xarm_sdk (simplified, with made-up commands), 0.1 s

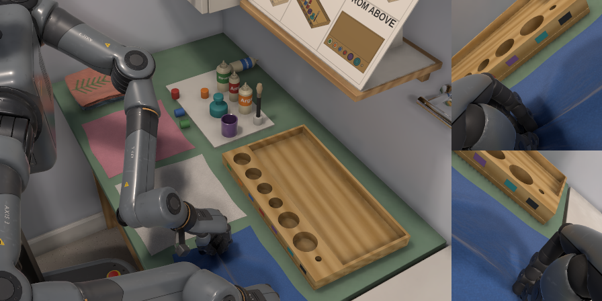R 455 -438 16, 0 1 -100, 98 22 0, 0, tips 12 47 121, 23 46 123, 6 61 124, -13 49 121. L 415 -250 16, 0 0 -100, -97 -23 0, 0, tips 19 -44 120, 25 -59 123, 6 -51 124, -13 -53 121. Camera 261 -930 991, 19 70 -69, 96 -27 -1
right.set_servo_cartesian([454.8, -438.0, 15.9, 179.9, -0.3, 102.6])
right.set_gripper_position(0)
right.move_thumb(12.4, 46.8, 121.4)
right.move_index(23.4, 46.1, 123.3)
right.move_middle(5.6, 60.6, 124.0)
right.move_ring(-12.7, 49.0, 121.1)
left.set_servo_cartesian([414.7, -249.7, 16.2, -179.7, 0.0, -76.7])
left.set_gripper_position(0)
left.move_thumb(18.9, -43.9, 120.4)
left.move_index(24.6, -59.1, 122.7)
left.move_middle(5.6, -50.6, 124.3)
left.move_ring(-13.1, -53.1, 121.3)

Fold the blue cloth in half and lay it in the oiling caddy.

right.set_servo_cartesian([454.5, -438.3, 15.7, 180.1, -0.4, 102.5])
right.move_thumb(16.4, 45.3, 124.3)
right.move_index(23.2, 47.0, 123.6)
right.move_middle(5.6, 57.2, 124.9)
right.move_ring(-13.0, 47.5, 121.1)
left.set_servo_cartesian([414.6, -249.8, 15.8, -179.8, 0.0, -76.7])
left.move_thumb(21.9, -69.9, 106.4)
left.move_index(23.6, -45.1, 117.7)
left.move_middle(5.6, -36.6, 118.3)
left.move_ring(-13.1, -51.1, 121.3)
